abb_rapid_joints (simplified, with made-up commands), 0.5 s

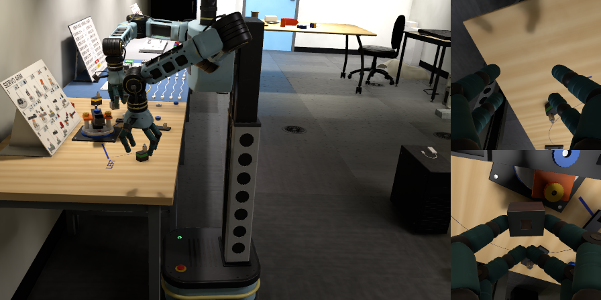R joints 94 23 -99 105 -84 84 -30, 392 -27 142, -7 -3 -100, 37 -93 1, 30, tips 19 -22 130, 19 24 131, -19 6 125, -19 -6 125. L joints 31 121 -55 123 115 -62 162, 280 438 136, -6 -17 -98, 94 -34 0, 54, tips 19 35 131, 19 -35 131, -19 -35 131, -19 35 131. Torso joints 701. Base. Camera 201 1788 674, -12 -92 -37, -99 11 6
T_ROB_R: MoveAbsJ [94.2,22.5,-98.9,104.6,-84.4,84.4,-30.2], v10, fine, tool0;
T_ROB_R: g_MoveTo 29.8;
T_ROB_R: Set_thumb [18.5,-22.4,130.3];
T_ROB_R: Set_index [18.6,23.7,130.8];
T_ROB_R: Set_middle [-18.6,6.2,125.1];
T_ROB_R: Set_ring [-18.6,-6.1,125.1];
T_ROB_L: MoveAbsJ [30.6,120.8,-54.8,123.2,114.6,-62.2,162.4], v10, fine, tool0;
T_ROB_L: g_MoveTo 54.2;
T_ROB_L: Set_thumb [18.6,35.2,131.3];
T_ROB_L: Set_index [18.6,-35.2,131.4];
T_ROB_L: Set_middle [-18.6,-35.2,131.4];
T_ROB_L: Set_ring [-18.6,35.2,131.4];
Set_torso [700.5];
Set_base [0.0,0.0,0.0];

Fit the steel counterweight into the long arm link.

T_ROB_R: MoveAbsJ [96.0,29.5,-99.1,102.4,-87.4,87.7,-97.8], v150, fine, tool0;
T_ROB_R: g_MoveTo 14.9;
T_ROB_R: Set_thumb [18.5,-5.8,125.0];
T_ROB_R: Set_index [18.6,-2.3,120.7];
T_ROB_R: Set_middle [-18.6,0.4,122.3];
T_ROB_R: Set_ring [-18.6,-0.3,122.3];
T_ROB_L: MoveAbsJ [30.5,120.8,-54.9,123.2,114.5,-62.1,162.4], v10, fine, tool0;
T_ROB_L: g_MoveTo 54.3;
T_ROB_L: Set_thumb [18.6,34.6,131.5];
T_ROB_L: Set_index [18.6,-35.3,131.5];
T_ROB_L: Set_middle [-18.6,-35.3,131.5];
T_ROB_L: Set_ring [-18.6,35.3,131.5];
Set_torso [701.4];
